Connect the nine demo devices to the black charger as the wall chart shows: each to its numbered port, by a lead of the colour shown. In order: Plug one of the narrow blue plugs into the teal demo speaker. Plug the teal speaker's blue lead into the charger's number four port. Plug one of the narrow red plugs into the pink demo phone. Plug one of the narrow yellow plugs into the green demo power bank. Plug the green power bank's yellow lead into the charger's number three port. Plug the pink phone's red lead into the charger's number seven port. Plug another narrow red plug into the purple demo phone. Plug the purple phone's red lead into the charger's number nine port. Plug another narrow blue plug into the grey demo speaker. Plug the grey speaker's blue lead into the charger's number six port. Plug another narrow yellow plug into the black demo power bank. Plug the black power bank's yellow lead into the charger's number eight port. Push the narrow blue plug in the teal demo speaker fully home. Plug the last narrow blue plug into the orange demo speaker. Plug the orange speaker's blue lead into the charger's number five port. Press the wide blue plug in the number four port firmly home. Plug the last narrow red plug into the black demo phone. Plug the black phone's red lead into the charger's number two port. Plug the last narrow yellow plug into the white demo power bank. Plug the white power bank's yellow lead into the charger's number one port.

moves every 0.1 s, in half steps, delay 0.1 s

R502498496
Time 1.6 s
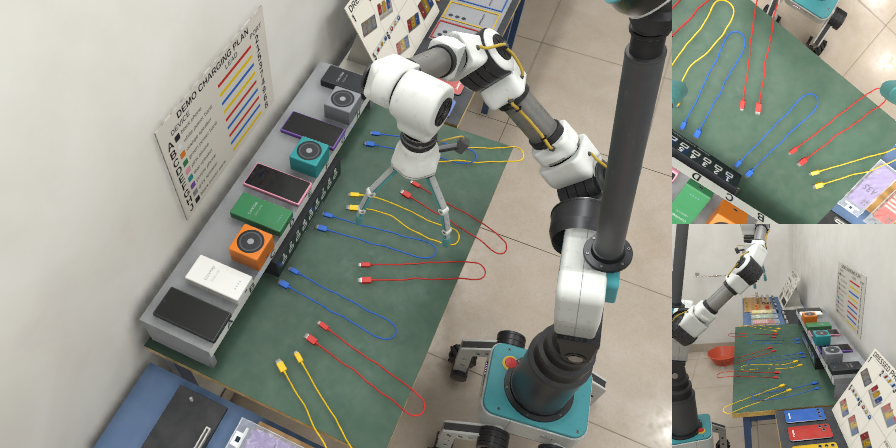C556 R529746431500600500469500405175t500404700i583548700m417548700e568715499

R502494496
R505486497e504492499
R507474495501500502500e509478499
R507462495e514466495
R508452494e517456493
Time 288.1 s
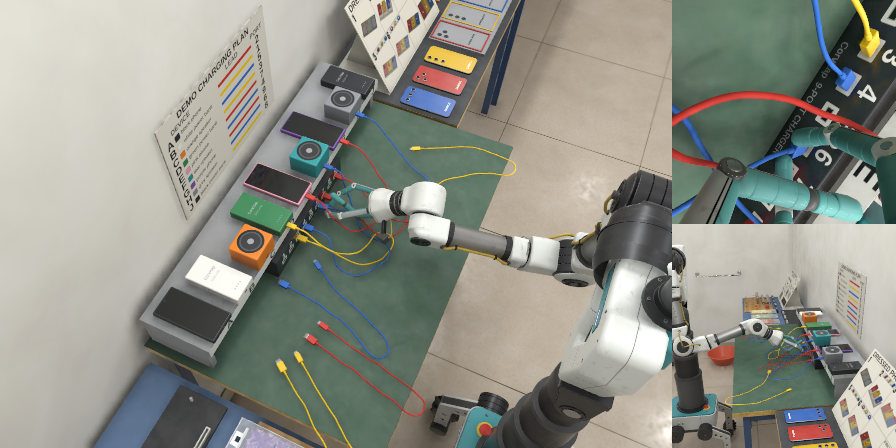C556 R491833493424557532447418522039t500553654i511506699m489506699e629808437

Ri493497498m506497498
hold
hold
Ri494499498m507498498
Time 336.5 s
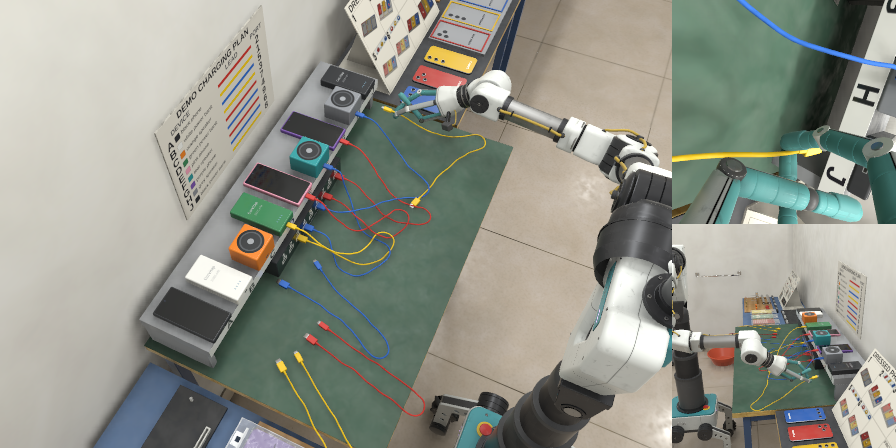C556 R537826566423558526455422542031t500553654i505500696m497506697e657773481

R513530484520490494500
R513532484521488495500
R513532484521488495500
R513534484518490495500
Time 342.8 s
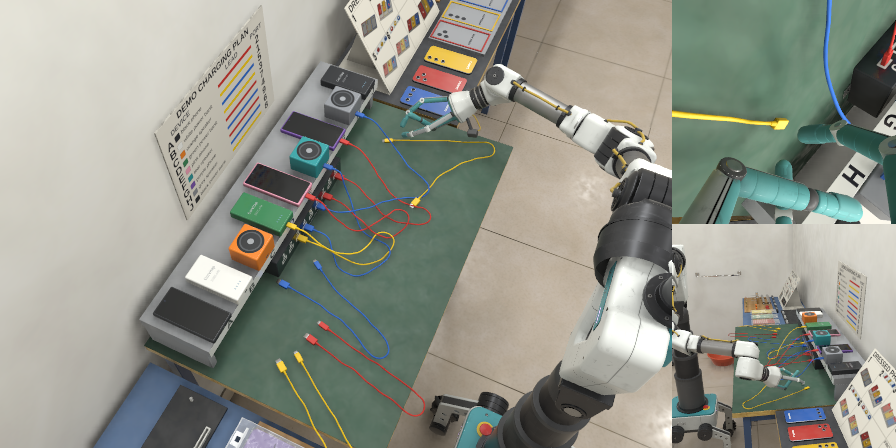C556 R541833558416554496446416498049t500553654i517510699m483509699e651771484

R457536493
R469530494
R481524494
R492514496
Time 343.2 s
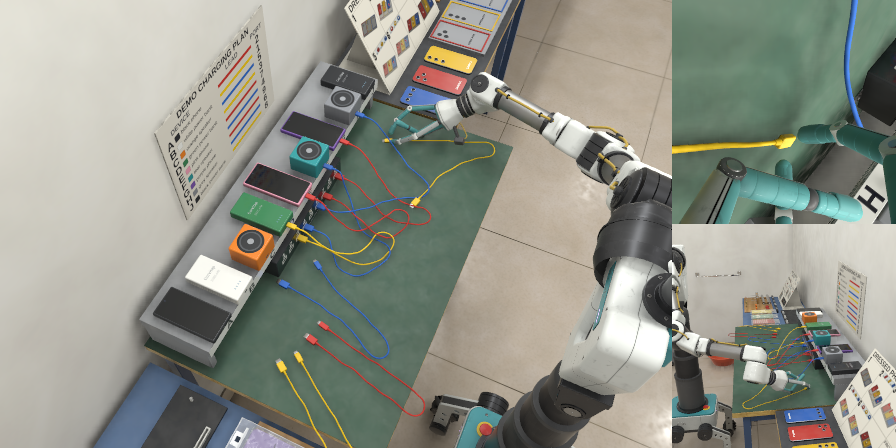C556 R535840557416554496446416498049t500553654i517510699m483509699e644774484

hold
hold
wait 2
Ri496498501m504498501
hold
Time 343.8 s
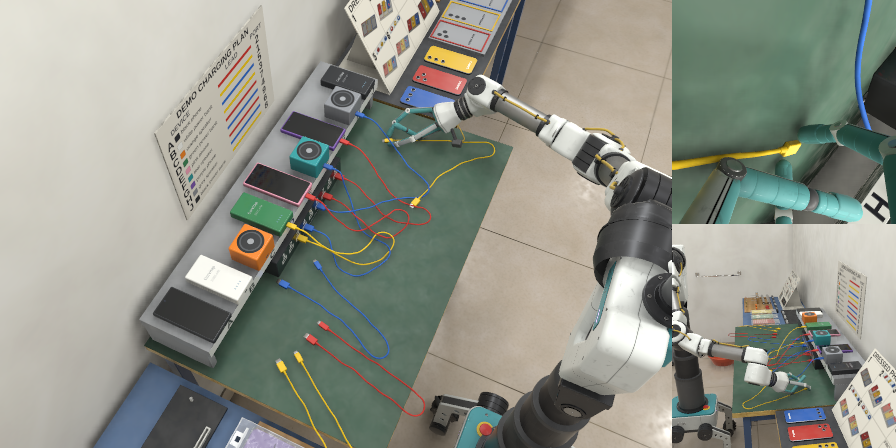C556 R534841557416554496446416498049t500553654i517510699m483509699e643775484

Ri496497501m505498501
Ri494496500m506497500
Ri494496499m506496499
Ri493495499m506495499
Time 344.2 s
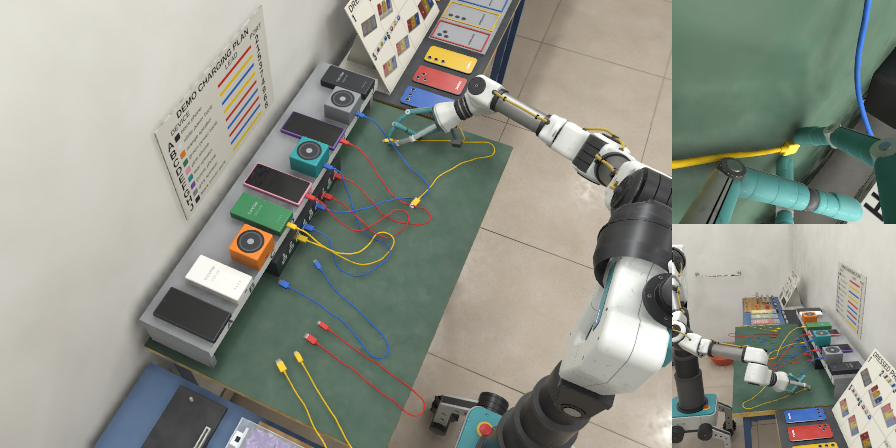C556 R534840557416554496446416498041t500553654i512507701m488507701e643775484

Ri492495498m507494498
Ri491494497m508494497
Ri490494496m509493496
Rm510494496
Ri490495496
Ri489496496m510495496
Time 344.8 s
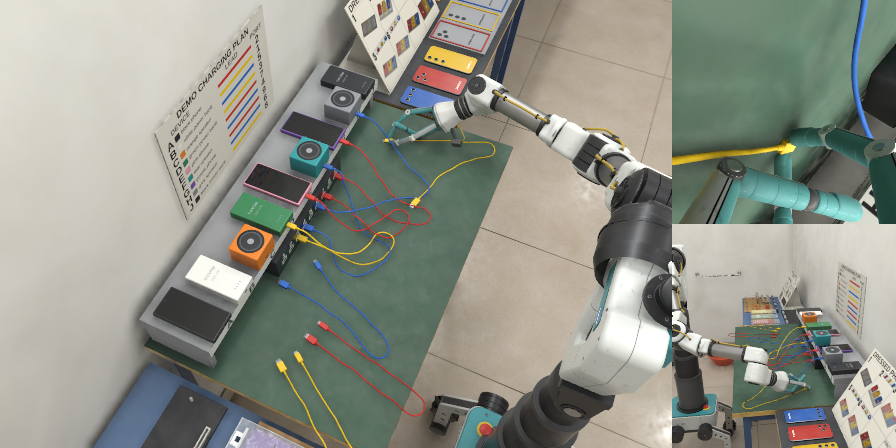C556 R534840557416554497446416498039t500553654i511505700m489505701e643775484

hold
hold
R505486497i493498498m506497498e506490508
R509470496500498500500
R521458488500492500500i494498498
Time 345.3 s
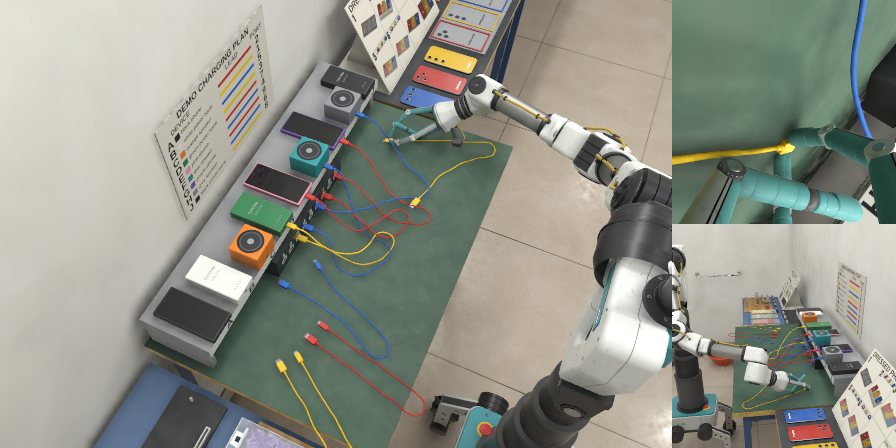C556 R534839557416554496446416498038t500553654i510504700m488504700e644774484

R530454477501484502500i494499498m507500498
R542462466500474500500
R546470461500468500500
R550476456500464500500
